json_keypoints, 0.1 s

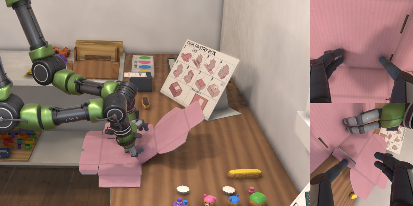R 572 -92 961, 42 77 -49, 8 50 86, 60, tips 0 -39 145, 12 38 147, -12 38 147. L 528 44 879, 8 -1 -100, 0 100 -1, 84, tips 0 51 145, 12 -50 146, -12 -49 147. Base. Camera 555 -1640 1690, 4 93 -36, 100 -3 3
{"right": {"points": [521.8, -184.3, 1019.7, 568.2, -112.5, 926.6, 575.0, -72.3, 995.2], "thumb": [0.0, -39.3, 145.4], "index": [11.5, 37.6, 146.6], "middle": [-11.5, 37.6, 146.6]}, "left": {"points": [518.6, 45.6, 999.0, 528.3, 96.0, 878.8, 527.8, -7.7, 880.0], "thumb": [0.0, 51.0, 145.5], "index": [11.5, -50.1, 146.1], "middle": [-11.5, -49.4, 146.8]}, "base": [0.0, 0.0, 0.000]}

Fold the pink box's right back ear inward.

{"right": {"points": [535.8, -143.3, 1014.9, 580.1, -76.8, 917.1, 597.8, -38.0, 983.0], "thumb": [0.0, -38.4, 145.3], "index": [11.5, 37.9, 146.7], "middle": [-11.5, 37.9, 146.7]}, "left": {"points": [516.0, 45.9, 986.7, 524.7, 96.6, 866.4, 525.2, -7.7, 867.7], "thumb": [0.0, 49.4, 145.7], "index": [11.5, -54.8, 146.9], "middle": [-11.5, -50.4, 146.7]}, "base": [0.0, -0.1, 0.000]}
